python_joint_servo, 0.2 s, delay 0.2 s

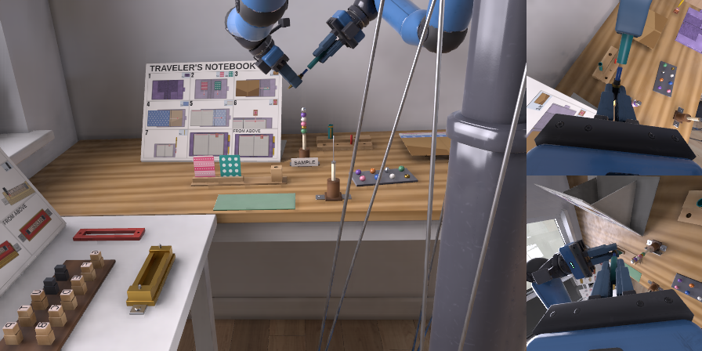R joints 19 18 90 51 -103 -165, 568 -207 286, 24 72 -66, -23 -62 -75, 13. L joints -21 41 44 41 -81 90, 591 -135 224, -15 -64 -75, -96 27 -4, 10. Torso joints 817. Base. Camera -484 621 495, 79 -47 -39, -53 -85 -5
right.servo_j([0.333, 0.315, 1.577, 0.882, -1.791, -2.880])
right.gripper.move(0.013)
left.servo_j([-0.364, 0.722, 0.771, 0.722, -1.418, 1.563])
left.gripper.move(0.010)
torso.move(0.817)
base.move(0.000, 0.000, 0.000)

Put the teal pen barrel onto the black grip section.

right.servo_j([0.317, 0.316, 1.564, 0.871, -1.774, -2.879])
right.gripper.move(0.000)
left.servo_j([-0.364, 0.721, 0.771, 0.723, -1.418, 1.563])
left.gripper.move(0.000)
